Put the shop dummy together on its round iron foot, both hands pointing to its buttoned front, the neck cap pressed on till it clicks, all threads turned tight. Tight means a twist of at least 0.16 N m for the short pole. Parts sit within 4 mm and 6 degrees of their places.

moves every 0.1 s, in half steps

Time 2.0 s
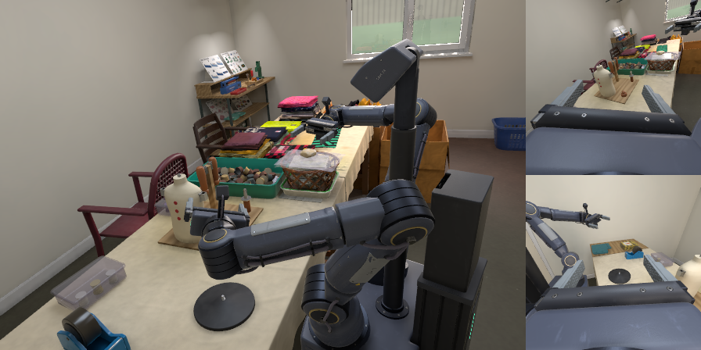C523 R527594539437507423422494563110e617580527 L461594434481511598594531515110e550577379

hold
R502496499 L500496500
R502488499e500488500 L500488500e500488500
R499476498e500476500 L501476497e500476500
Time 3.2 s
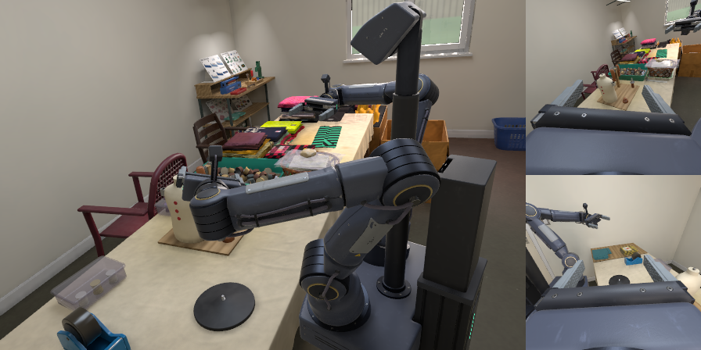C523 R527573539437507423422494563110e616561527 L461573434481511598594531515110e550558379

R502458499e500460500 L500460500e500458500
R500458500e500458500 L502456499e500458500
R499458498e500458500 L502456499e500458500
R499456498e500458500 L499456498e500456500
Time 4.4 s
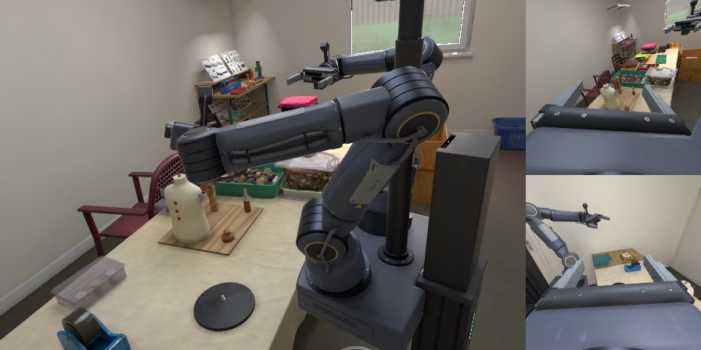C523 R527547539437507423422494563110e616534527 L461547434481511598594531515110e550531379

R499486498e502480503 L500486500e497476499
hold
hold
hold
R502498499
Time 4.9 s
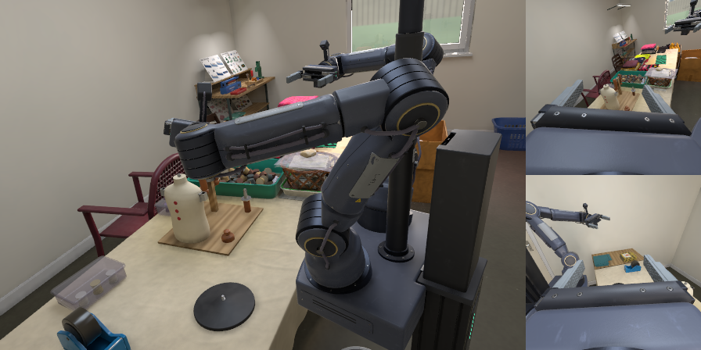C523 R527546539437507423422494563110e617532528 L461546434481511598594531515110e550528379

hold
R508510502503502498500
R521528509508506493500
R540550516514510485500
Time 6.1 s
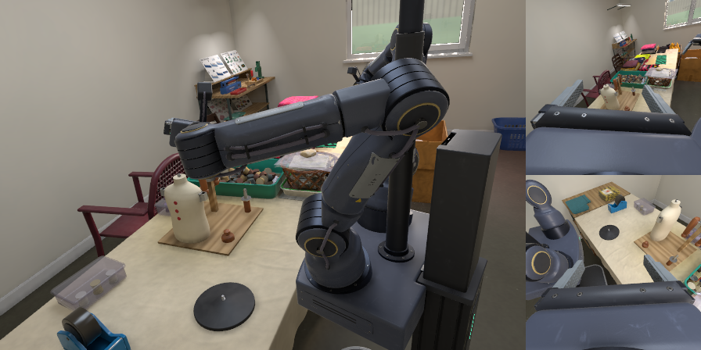C523 R559587554434558452441499581110e601520511 L461546434481511598594531515110e550528379

R566578531518514471500
R557566527514512476500
R541548518511508482500
R525528511507504489500
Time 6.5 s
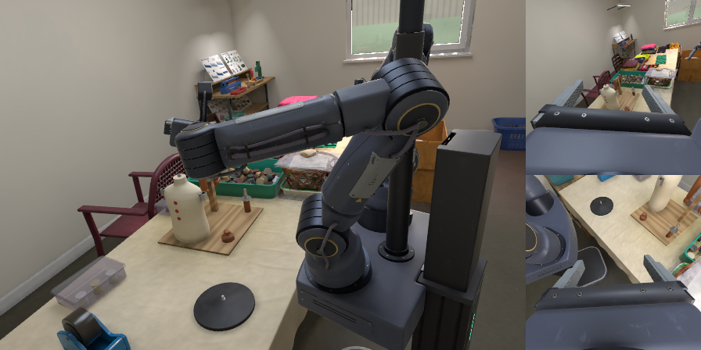C523 R570600559440571463447500585110e602521512 L461546434481511598594531515110e550528379

R509510504503502494500
hold
hold
hold
hold
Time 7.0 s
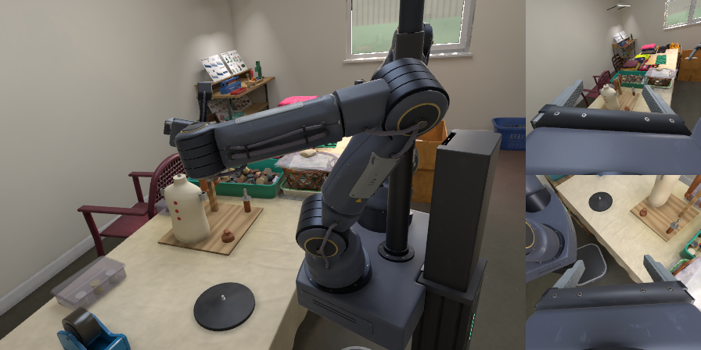C523 R570600559441573464448500585110e602521512 L461546434481511598594531515110e550528379

B500499499
B501494490
B501484474
B501473457
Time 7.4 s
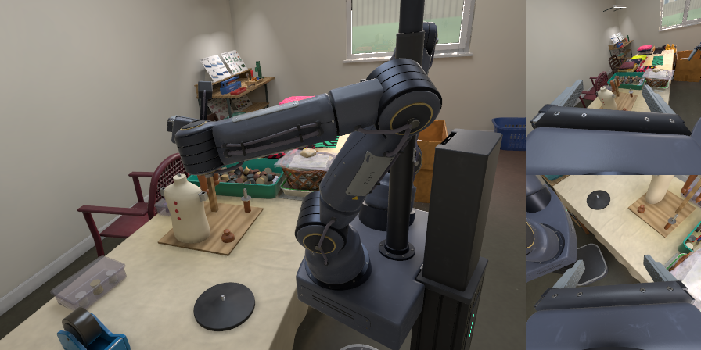C523 R578600562440573467452500588110e606521513 L463546442486511598595531510110e549528382

B502464445
B502460438
B502460438
B501466445
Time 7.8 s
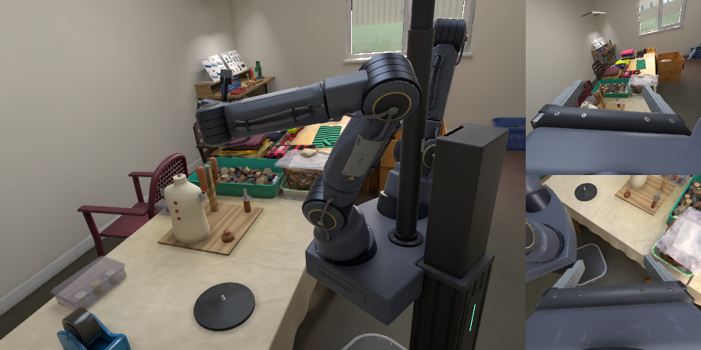C523 R611600572435572479469500595110e628521517 L476546475504511599595531493110e549528399

B501474458
B501485476
B502492487
B505492483
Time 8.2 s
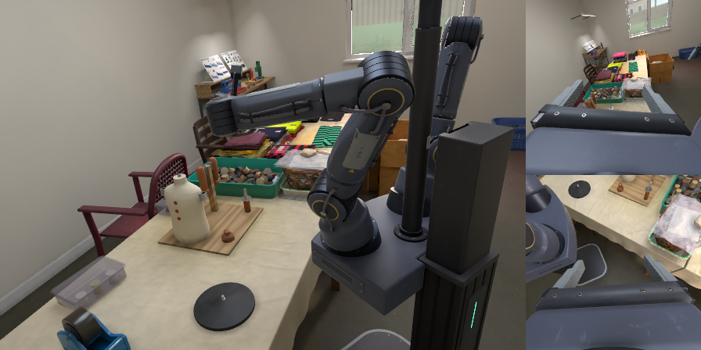C523 R623600573433573483476500597110e638521518 L482546486511511599594531486110e550528407

B510484468
B515475451
B517470442
B519468437
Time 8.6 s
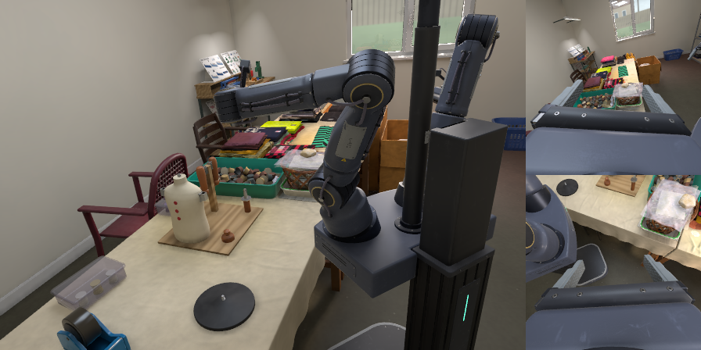C523 R645600578431573494491500600110e651521520 L492546513526511596591531472110e548528422

B517470441
B515475449
B510483464
B505491482
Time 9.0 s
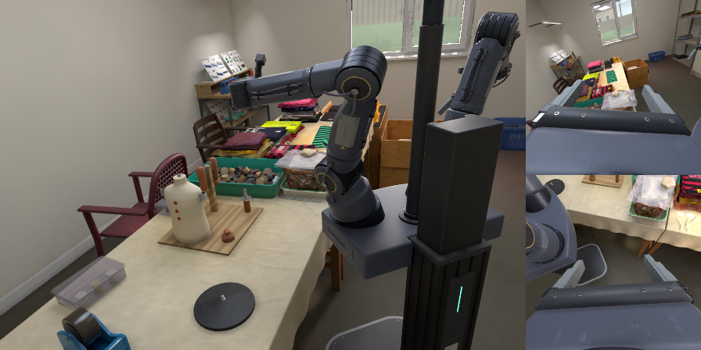C523 R665601579431572503504500600110e664521521 L505546535538511592586531460110e548528439

hold
hold
hold
hold
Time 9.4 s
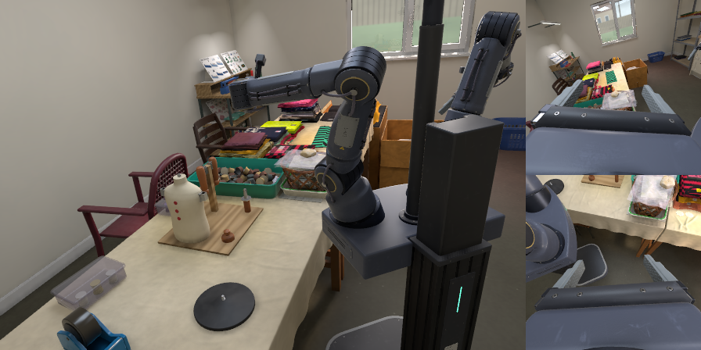C523 R665600578431573503504500600110e665521521 L505546534538511592586531460110e548528440

L491518513493496501462
L480540526486490502500
L469564540479484503500
L460580549473482505500
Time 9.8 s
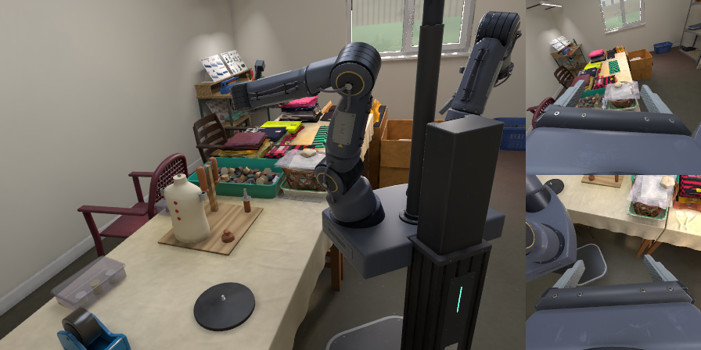C523 R665600578431573503504500600110e665521521 L500556541530522593589528464096e546526443

L457588555469480505500
L456590554469478505500
L456588552469478505500
L456590552467480504500
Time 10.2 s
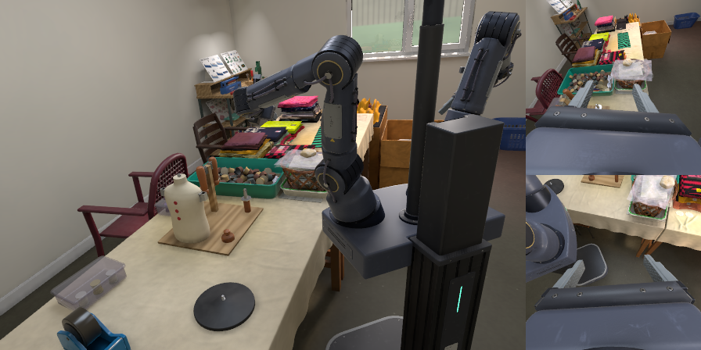C523 R665600578431573503504500600110e665521521 L491575553516544588593523471072e539522452

L456588552468480502500
L456588552468480502500
L457588550466480501500
L456590552466480501500
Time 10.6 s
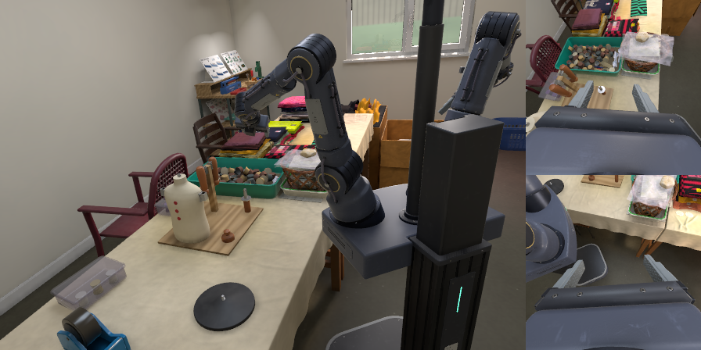C523 R665600578431573503504500600110e665521521 L482595564504565576596518479072e526520465

L458590553467480499500
L462588550467482499500
L465586549467482499500
L466586550468482497500
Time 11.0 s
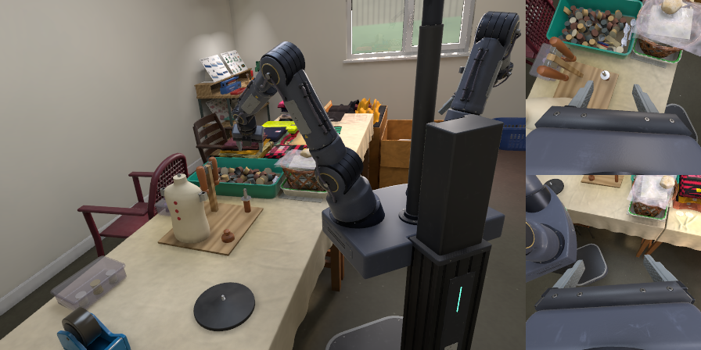C523 R665600578431573503504500600110e665521521 L474614576496582557598513488072e510524481

L467586548466482497500
L470588548466482497500
L473586547467484495500
L473584547467484495500
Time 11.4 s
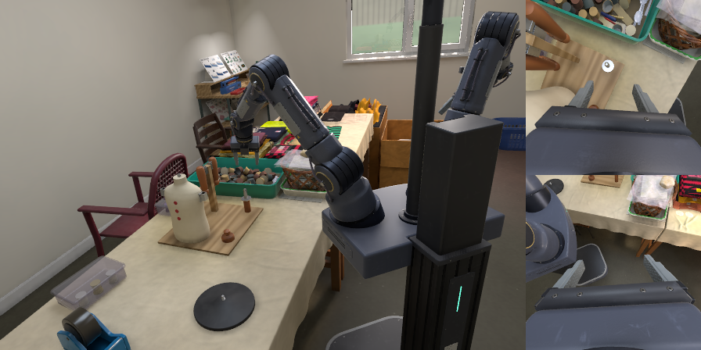C523 R665600578431573503504500600110e665521521 L468634587495594534600507498072e500533505

L474584548467484495500
L476586548465486494500
L478582545468488493500
L481578539472488493500
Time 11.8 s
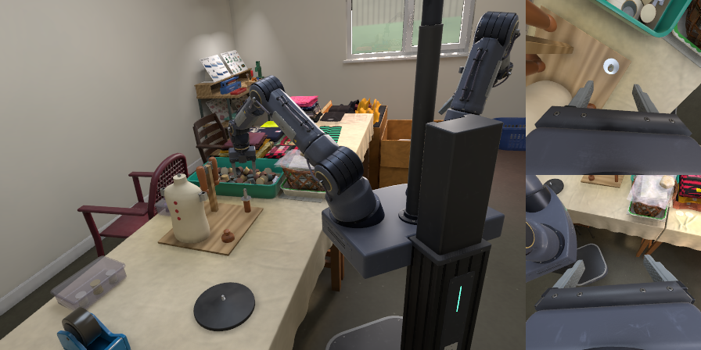C523 R665600578431573503504500600110e665521521 L462652597497600509600502507072e497550530

L485576530478490494500
L489572522487494496500
L493556510494496499500
L496538503
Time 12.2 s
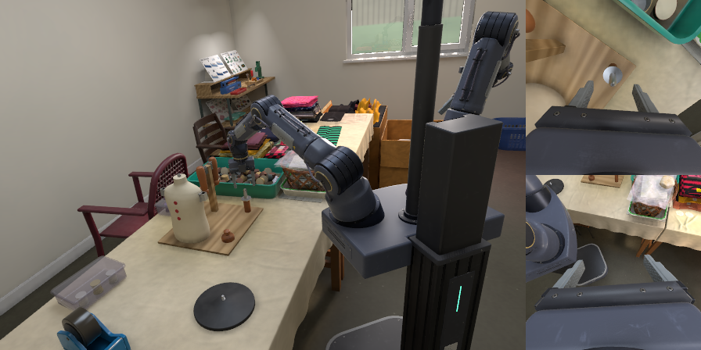C523 R665600578431573503504500600110e665521521 L460665601500600500599500511072e496568543

L500520500500500500500
hold
hold
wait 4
L502496496
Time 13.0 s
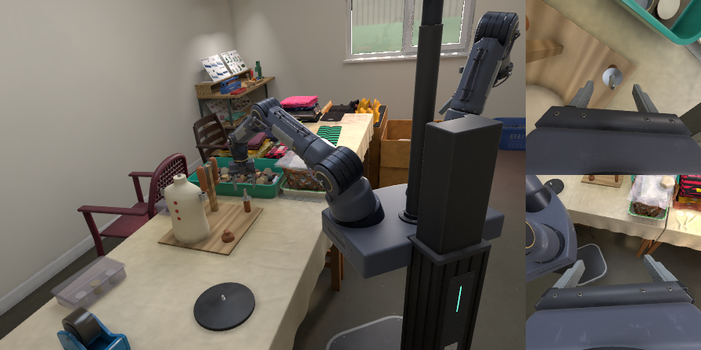C523 R665600578431573503504500600110e665521521 L460668601500600499599500511072e495570543

hold
hold
hold
L500516496
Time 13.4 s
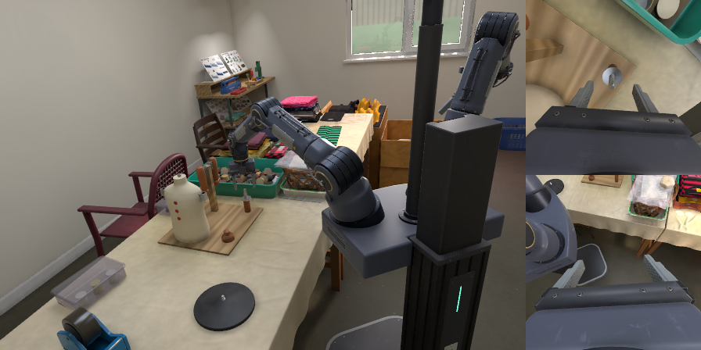C523 R665600578431573503504500600110e665521521 L461668601500600500599500511072e495569543

L498532495
L498542495
L499544497503500499500
L502544496e487528503
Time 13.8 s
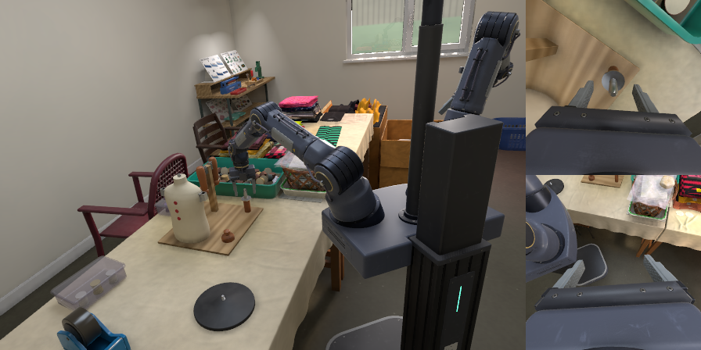C523 R665600578431573503504500600110e665521521 L460676601500600500599500511072e494574545

L499538497502500501460e490526502
L499530497500500500460
L501524498500500500460
L501514498
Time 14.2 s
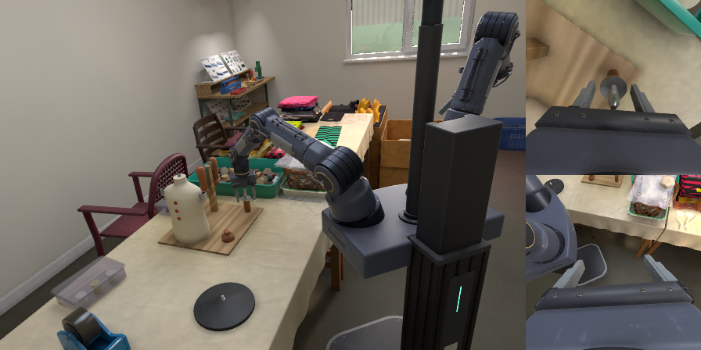C523 R665600578431573503504500600110e665521521 L460683600501600500599499511057e493579545

L501504498502500501460
L501498498500500500490
L501498498500500500490
L500498500500500500490
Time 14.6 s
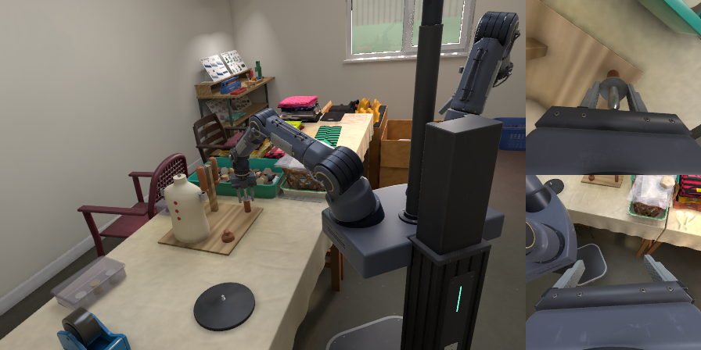C523 R665600578431573503504500600110e665521521 L460684600500600500599500511047e493579545

hold
hold
L499498497
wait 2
L501476498
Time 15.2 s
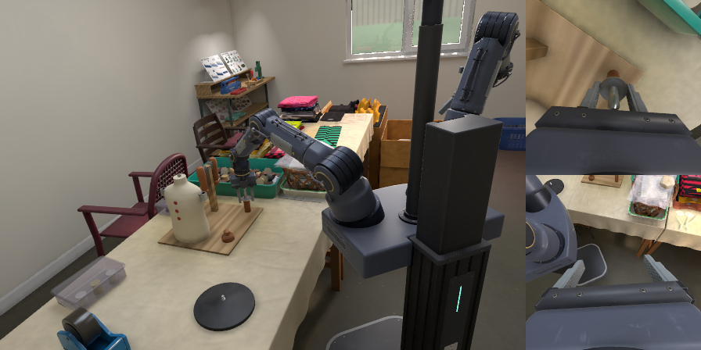C523 R665600578431573503504500600110e665521521 L460684601501600500599499511047e493579545

L501452498
L501434494
L499428484500498500500
L498440463500490500500
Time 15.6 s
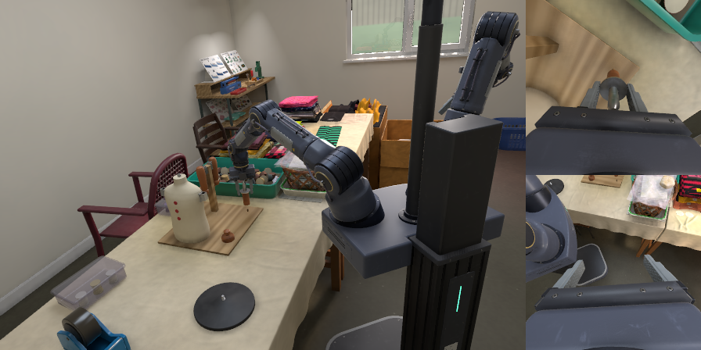C523 R665600578431573503504500600110e665521521 L460674600500600500599500511047e494570542

L496458440500484500500
L493476419500478500500
L493488405500474500500
L493496396500472500500
